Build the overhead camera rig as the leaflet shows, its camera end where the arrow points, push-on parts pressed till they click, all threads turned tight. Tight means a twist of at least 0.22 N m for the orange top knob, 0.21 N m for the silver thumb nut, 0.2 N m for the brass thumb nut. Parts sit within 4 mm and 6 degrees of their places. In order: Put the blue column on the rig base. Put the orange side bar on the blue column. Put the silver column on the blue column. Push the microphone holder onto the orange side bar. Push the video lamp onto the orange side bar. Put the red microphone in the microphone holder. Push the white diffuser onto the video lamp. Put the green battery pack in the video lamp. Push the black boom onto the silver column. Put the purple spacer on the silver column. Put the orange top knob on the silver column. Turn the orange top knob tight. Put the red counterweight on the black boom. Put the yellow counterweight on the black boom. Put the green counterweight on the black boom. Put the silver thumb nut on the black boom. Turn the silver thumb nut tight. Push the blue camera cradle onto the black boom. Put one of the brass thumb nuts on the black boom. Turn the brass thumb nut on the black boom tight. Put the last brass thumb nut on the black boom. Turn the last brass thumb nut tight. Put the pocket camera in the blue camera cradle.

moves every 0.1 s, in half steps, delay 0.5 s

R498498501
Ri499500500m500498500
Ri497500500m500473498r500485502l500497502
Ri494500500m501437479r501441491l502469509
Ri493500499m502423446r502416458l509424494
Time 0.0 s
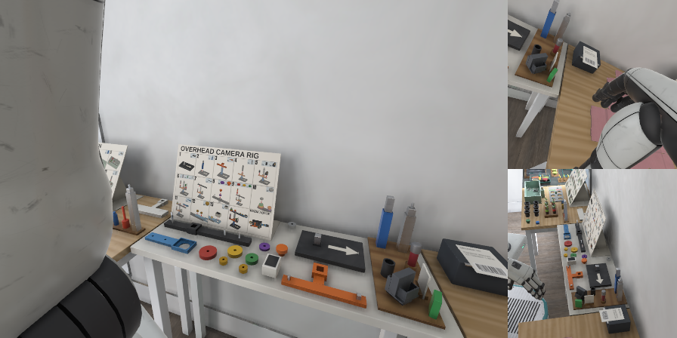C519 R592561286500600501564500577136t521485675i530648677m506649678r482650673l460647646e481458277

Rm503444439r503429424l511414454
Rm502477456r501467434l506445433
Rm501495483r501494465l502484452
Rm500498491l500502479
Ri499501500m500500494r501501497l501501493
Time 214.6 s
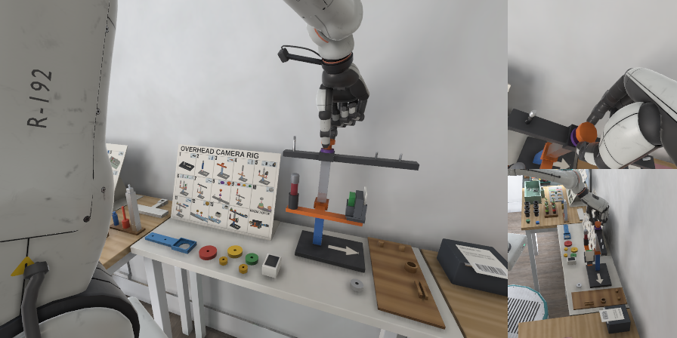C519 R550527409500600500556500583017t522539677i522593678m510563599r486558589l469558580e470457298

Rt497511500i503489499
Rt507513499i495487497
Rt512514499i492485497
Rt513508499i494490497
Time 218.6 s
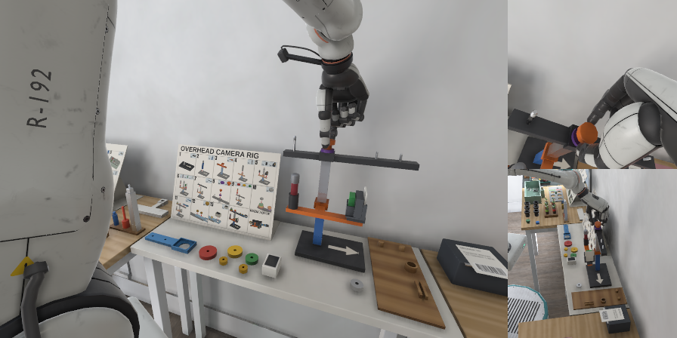C519 R550527409499600500556501583020t521538677i522594678m510563599r486558589l469558580e470457298

Rt509514499i493486497
Rt512514498i492486496
Rt513508499i494490497
Ri493491497
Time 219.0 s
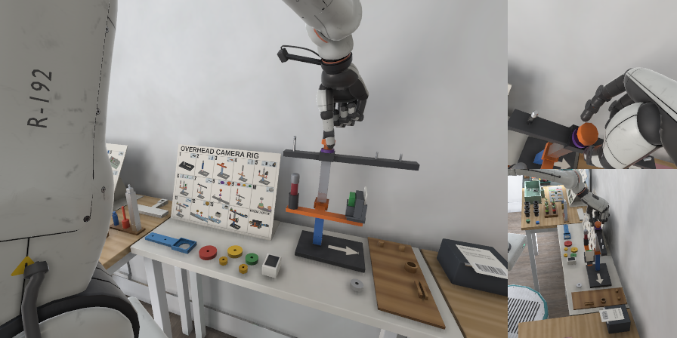C519 R550527409499600500556501583016t503540677i540592678m510563599r486558589l469558580e470457298

Rt514507499i492491496
Rt515508498i491492496
Rt516509497i491491496
Rt516511497i490490496
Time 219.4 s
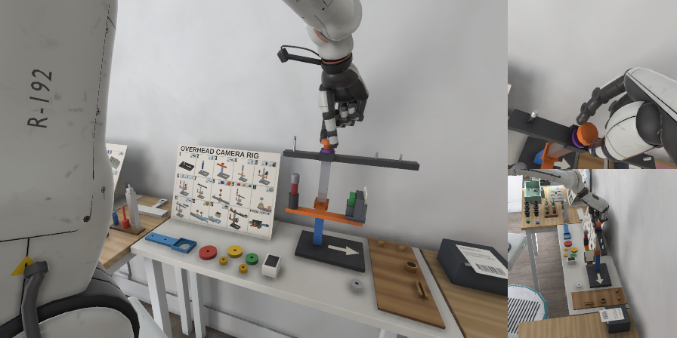C519 R550527409499600499556501583002t501550677i542583678m510563599r486558589l469558580e470457298

Rt516513496i491489496
Rt515514496i492488496
Rt514516496
Rt508512497i498490497
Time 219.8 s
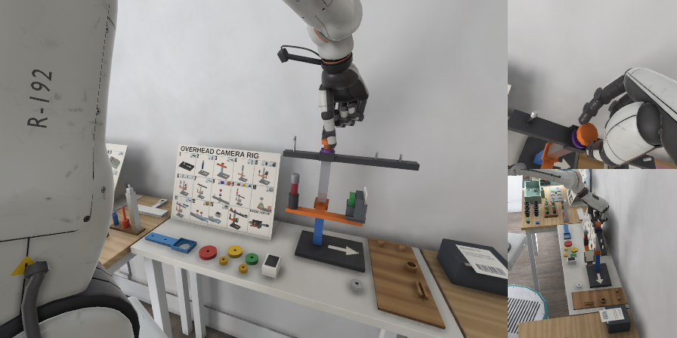C519 R550527409499600500556501583009t505545677i537586678m510563599r486558589l469558580e470457298

Rt506503499i500499499
R499496496500502500500t505496500i499506500
hold
hold
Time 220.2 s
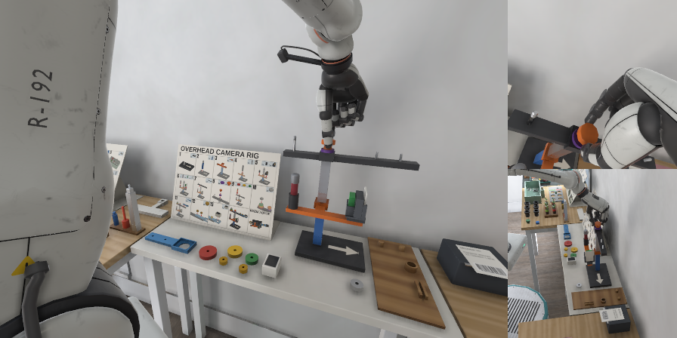C519 R550527409500600500555500583016t514540677i525591678m510563599r486558589l469558580e470457298

hold
hold
hold
Rm500500502r500500501l500500501
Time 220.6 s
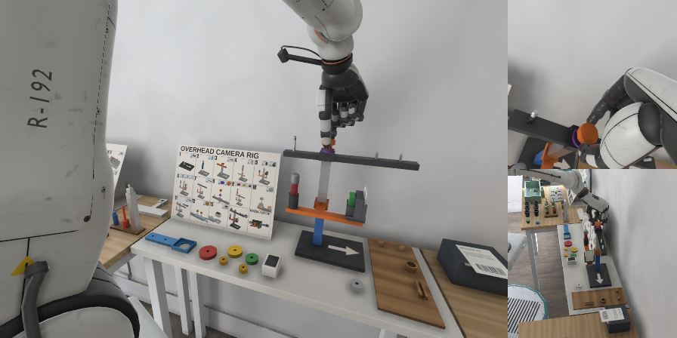C519 R550527409500600500555500583019t519538677i523594678m510563599r486558589l469558580e470457298

Rm499500503r500500503l500500502
Rm499500503l500500502
R499500498t500506500i500495500m499499505r500499504l501498504
hold
R500500500t500506500i500495500m500499503r500500502
R502500499502500499500t500503499i500497499
R500500497t502517495i502483495m500500498r500501497l500500498
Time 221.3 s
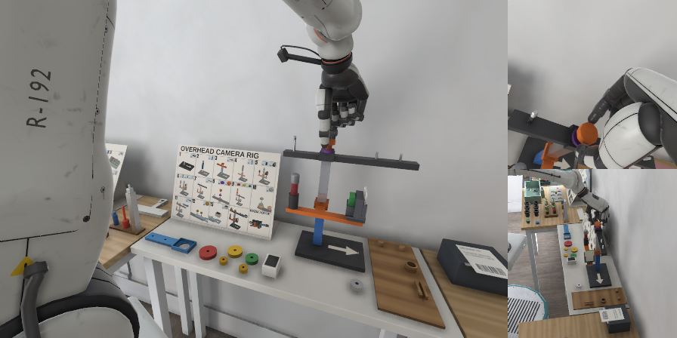C519 R550527409499600500556501583024t521535677i522597678m509563600r486558590l469558581e470457298

Rt503531490i504471490m500500495r500500496l501500496
Rt503538487i505465487r500500496
Rm500500495r500500496l501501496
Rt504537487m500500496r500500496l501501496
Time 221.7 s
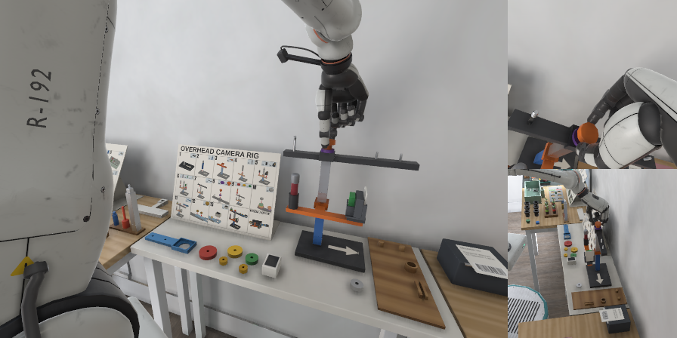C519 R550527409500600500556501583018t521539677i522594678m509562605r486557594l470556584e470457298

R500498497500504500500m500500496r500500496
R502498499499516498500m500500496r500501496l500501497
R502498499499526498500m500500496r499501496l500501497
R502498499500528500500m500500496r499501496l500501497
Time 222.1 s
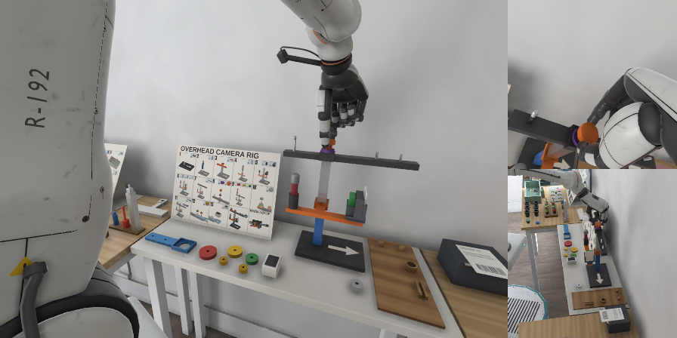C519 R550527409500600500556500583015t521540676i521592677m509562601r486557590l470556581e470457298

R502498496502528499500m500500496r499501496l500501497
R502498496500528497500
R502498496499526498500t510537487m500501497r500502498l500501498
R505498496499520498500
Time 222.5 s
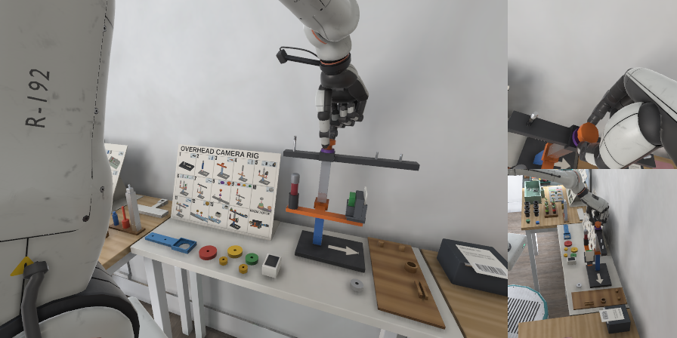C519 R550527409500600500560500580015t520541676i521592677m509562596r486557585l470557577e470457298

R503498495499514498500
R503498495500510500500t511537487m500501499r499502499
R500498497500500500500
hold
